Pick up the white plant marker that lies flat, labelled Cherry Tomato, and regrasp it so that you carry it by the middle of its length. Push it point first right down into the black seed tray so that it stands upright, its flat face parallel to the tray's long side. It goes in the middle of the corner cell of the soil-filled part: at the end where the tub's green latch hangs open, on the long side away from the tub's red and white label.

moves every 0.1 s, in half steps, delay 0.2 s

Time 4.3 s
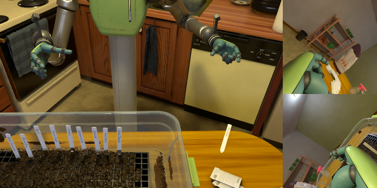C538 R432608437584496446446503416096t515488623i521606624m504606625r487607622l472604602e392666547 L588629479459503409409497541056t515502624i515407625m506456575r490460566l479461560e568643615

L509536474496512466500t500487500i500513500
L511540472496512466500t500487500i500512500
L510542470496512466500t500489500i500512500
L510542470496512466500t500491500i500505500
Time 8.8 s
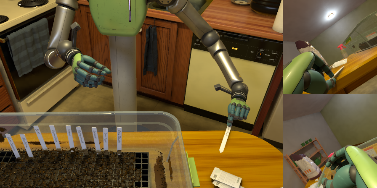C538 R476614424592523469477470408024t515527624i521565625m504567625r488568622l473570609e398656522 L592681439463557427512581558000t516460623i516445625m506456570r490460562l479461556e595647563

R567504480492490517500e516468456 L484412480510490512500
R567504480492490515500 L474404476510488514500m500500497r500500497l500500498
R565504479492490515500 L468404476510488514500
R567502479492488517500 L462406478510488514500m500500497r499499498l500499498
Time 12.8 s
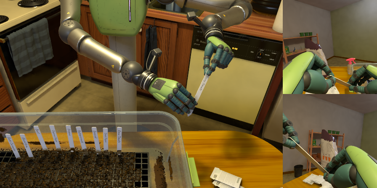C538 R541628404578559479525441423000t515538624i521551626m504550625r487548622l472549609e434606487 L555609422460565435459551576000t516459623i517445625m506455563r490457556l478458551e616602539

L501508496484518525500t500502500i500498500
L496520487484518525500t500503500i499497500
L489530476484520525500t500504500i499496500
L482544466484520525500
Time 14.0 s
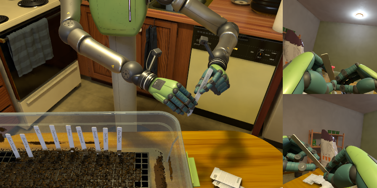C538 R541628404578559479525441423000t515539624i520551626m504551625r487547621l472549609e434606487 L548620412429535439461553575005t515467624i516439625m506456568r490459560l478460554e606627537

L496496487516506497500t500495500
Rt500512496i500491497r500499500 L500498485520506496500t500495500
L504498493t500496500i500503500
L504500499t500496500i500503500
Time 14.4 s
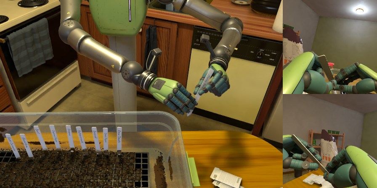C538 R541628404578559479525441423000t515539624i521552626m504551625r487548622l472549609e434606487 L548620410428542445464545582000t515463624i516441625m506456574r490460566l479461559e610616533

Lt500499500i500503501
Lt500501500i501504501
Li501505500
L500500500t500497499i501503498
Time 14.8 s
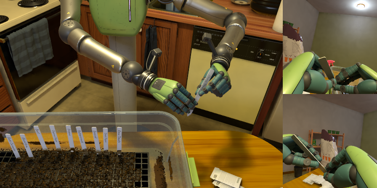C538 R541628404578559479525441423000t515539625i521551626m504551625r487547622l472549609e434606487 L548620410428542445464545582000t515463625i516445626m506456574r490460566l479461559e611615533

Lt501492498i501506497m500500498r500500498l500500499
Lt501488496i501508496m500500497r500500497l500500497
Rt500507498i500495499m500499500 Li501509496m500500497
R500498500t500501500i500499500m500499500r500499500 L500498500m500500497r500500497l501500497
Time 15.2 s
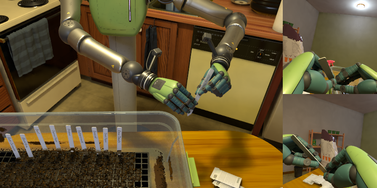C538 R541628404578559479525441423000t515539625i521551626m504551625r487547622l472549609e434606487 L548620411428542445464545582000t515461624i517448625m506456572r490460564l479461558e611615533

Rt500499500i500501500m500501500r500501500l500501500 L500496500m500500497r500500497
R500496500t500499500i499502501m500502500r500502500l500502500 L500496500m500500497r500500497l501499498
R494494502t500498500m500503500r500504500l500503500 L500496500m500500497r500500497l500500498
R487486504t500498499i500507501m500504500r500504500l500503500 L500496500
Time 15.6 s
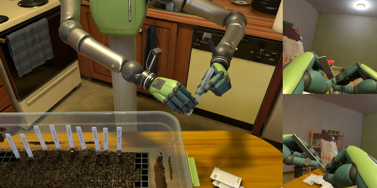C538 R541627404578559479525441423000t516536625i521552626m503551625r487548622l473550609e434606487 L548620410428542445464545582000t515460624i517448624m507456568r490460561l479460555e611614533

R475476507t499493499i500512500m500509500r500510500l499511501 Lm500500497r500499497l500500498
R461464509t499490500i500513500m500512500r500514500l499514500 L500498500
R446460514t500493500i500510499m500510500r501511500e430508497 L493498498503500497500m500500497l500499498
R427462521t500497500i500503499r500509500l501506499e410500499 L479498492508502493500m500499498r499499499
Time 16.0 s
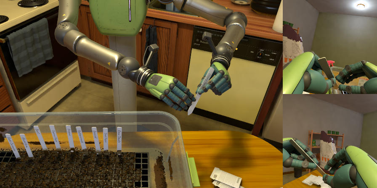C538 R536622406578559479525441423017t515530624i521564627m503561625r487558621l472560610e427609487 L548619410428542445464545582000t515460624i517448624m507456565r491459558l479460553e611614533

R415470525r500504500l501505500 L465496485511502488500
R416484526 L452496478516502483500
R420494527 L443500475520502482500r500499499l500499499
R416496526 L425502470524504481500
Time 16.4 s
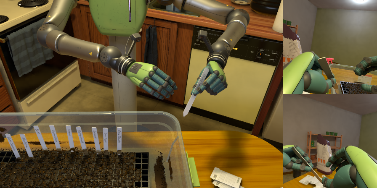C538 R519616410578559479524440423024t515527624i521567626m503566625r487567622l473568609e407611488 L541619408431552450469541586000t515460624i517448624m507455563r490458557l478459551e610607526

R408496527 L405508465525504478500
R404496528 L396514464524504476500
R405496530 L397524467524504476500
R406494529 L402536472524504476500
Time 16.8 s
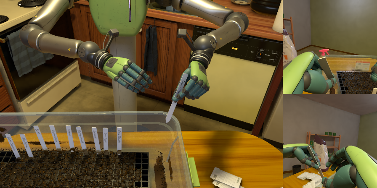C538 R499615416578559479524440423024t515527624i521567626m503566625r487567622l473569610e388612494 L523622401440570463477529593000t515460624i517448624m507455563r490458556l478458551e600608508

R406496529 L407548475524504476500
R405496530 L417564480524502476500
R408496529 L431576485523502479500e428504444
R420494525 L449576490520502482500
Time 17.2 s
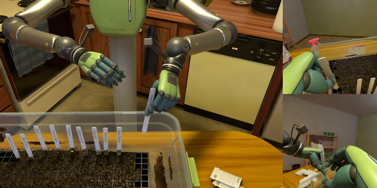C538 R476614424578559479524440423024t515527624i521567626m503566625r487567622l473569610e369606503 L502635396454587481484513598000t515460624i517448624m507455563r490458556l478458551e583610491

R433496521 L467566495513502488500
R451498516 L481552499507500494500
R465498510 L491538498
R483500505 L496522499
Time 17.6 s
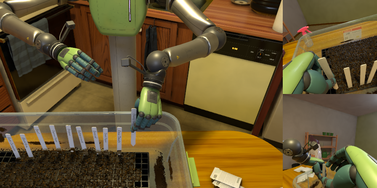C538 R464613428578559479524440424024t515527624i521567626m503566625r487567622l473569610e357593511 L496647396461591489486506599000t515460624i517448624m507455563r490458556l478458551e573612485

L498508501500500500500
R502500501
hold
hold
hold
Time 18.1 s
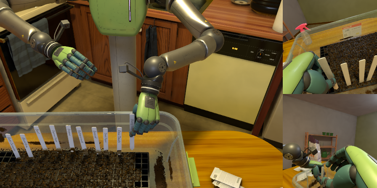C538 R462613429578559479525441423024t515527624i521567626m503566625r487567622l473569610e356589512 L495650395461592489486506599000t515460624i517448624m507455563r490458556l478458551e572613485

L498508494502504499500
L497516488501508498500
L497516488501508498500
L498510492501508498500
L499504496
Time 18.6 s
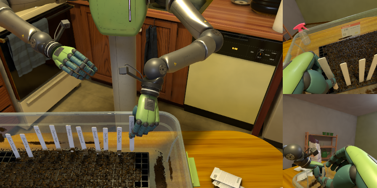C538 R462613429578559479525441423024t515527624i521567626m503566625r487567622l473569610e356589512 L495652394462592491489506599000t515460624i517448624m507455563r490458556l478458551e571614484

hold
hold
L499506498
L499514496
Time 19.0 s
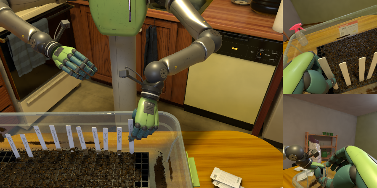C538 R462613429578559479525441423024t515527624i521567626m503566625r487567622l473569610e356589512 L495653393462592492492505600000t515460624i517448624m507455563r490458556l478458551e570614484

L499516498
L502512499
L502508499
hold
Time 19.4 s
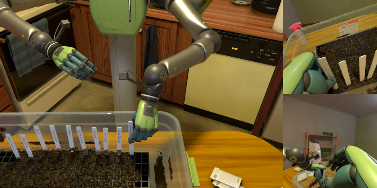C538 R462613429578559479525441423024t515527624i521567626m503566625r487567622l473569610e356589512 L494655393462592492492505600000t515460624i517448624m507455563r490458556l478458551e570615484

hold
L499514498510500499500
L499524496523500500500
L499532496527500499500
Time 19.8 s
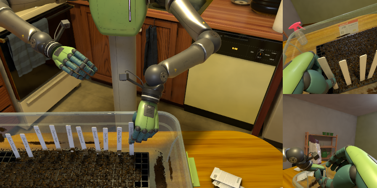C538 R462613429578559479525441423024t515527624i521567626m503566625r487567622l473569610e356589512 L495656393462592495492503600000t515460624i517448624m507455563r490458556l478458551e569615483

L499536498527500499500t500490497r500499500
L502536499523500500500
L502530499516500499500
L500526500
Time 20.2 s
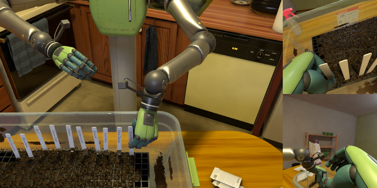C538 R462613429578559479525441423024t515527624i521567626m503566625r487567622l473569610e356589512 L494662392462592511492485598000t515460624i517448624m507455563r490457556l478458551e562614480

L501520502504500499500
L501514502e499498498
Lt501489496i501507498
hold
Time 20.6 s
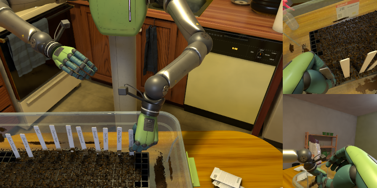C538 R462613429578559479525441423024t515527624i521567626m503566625r487567622l473569610e356589512 L494664392462591515492481598000t515460624i517449624m507455563r490457556l478458551e560614480

hold
L501504502
L501500502
L500500500
L500498500
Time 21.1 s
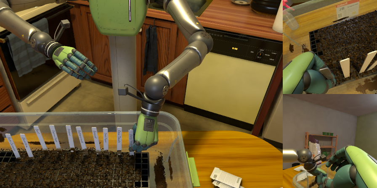C538 R462613429578559479525441423024t515527624i521567626m503566625r487567622l473569610e356589512 L494664393462592515492481598000t515460624i517448625m507455563r490457556l478458551e561614480

hold
hold
L500498500
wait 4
L500496500
hold
hold
hold
L500500500t502494498i501504498
L500504500t501500500i500501500
Lt500501500i500499500
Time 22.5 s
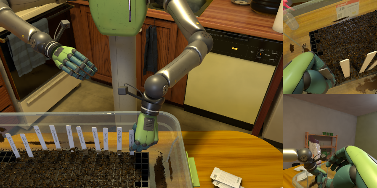C538 R462613429578559479525441423024t515527624i521567626m503566625r487567622l473569610e356589512 L495664393463592515492481598000t514460624i517448625m507455563r490457556l478458551e561614480

L500502500t500502500i500498500
L500500500t500502500i500498500
L502496499t500503500i499497500
L510480499t500508500i498491500m500502503r500502503l500501503
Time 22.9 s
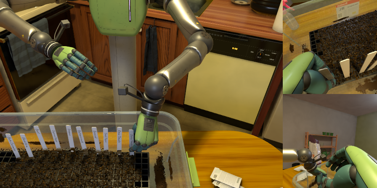C538 R462613429578559479525441423024t515527624i521567626m503566625r487567622l473569610e356589512 L495664392463592515492481598000t514463624i517446625m507455563r490457556l478458551e560614480

L522458496t501513500i499485500m500501504r500503504
L533428492t501515500i499483500m500501507r500502507l501502506
L540406493m500500506l501501503
L540398495m500500505r500500504e527450499
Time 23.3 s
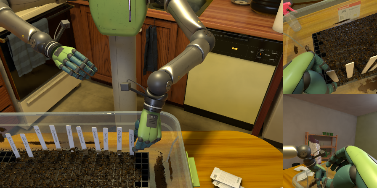C538 R462613429578559479525441423024t515527624i521567626m503566625r487567622l473569610e356589512 L499655392463592515492481598016t515475624i515431625m507456568r490460561l478460554e563610480

L540398495m500500504l500500502
L532416495r500500502l500500503
L522442498r500500502l500500502
L510470499l500500502
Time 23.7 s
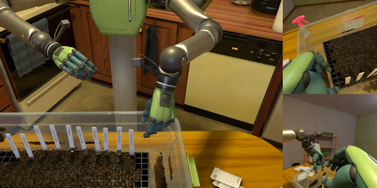C538 R462613429578559479525441423024t515527624i521567626m503566625r487567622l473569610e356589512 L507634390463592515492481598024t515481624i515426625m507457574r490460565l478461558e568601479

hold
hold
hold
L500500500
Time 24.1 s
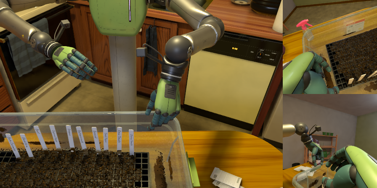C538 R462613429578559479525441423024t515527624i521567626m503566625r487567622l473569610e356589512 L508631390463592515492481598024t515481624i515426625m507457574r490460566l478461560e568599479

hold
hold
hold
hold
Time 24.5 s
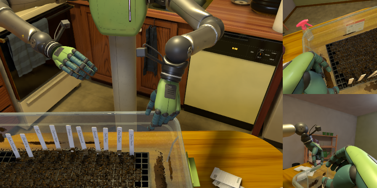C538 R462613429578559479525441423024t515527624i521567626m503566625r487567622l473569610e356589512 L508631390463592515492481598024t515481624i515426625m507457574r490460566l478461560e568599479

hold
hold
hold
hold
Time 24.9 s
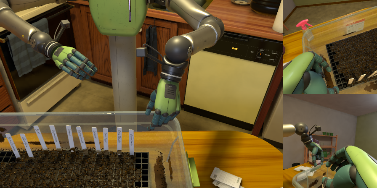C538 R462613429578559479525441423024t515527624i521567626m503566625r487567622l473569610e356589512 L508631390463592515492481598024t515481624i515426625m507457574r490460566l478461560e568599479

done
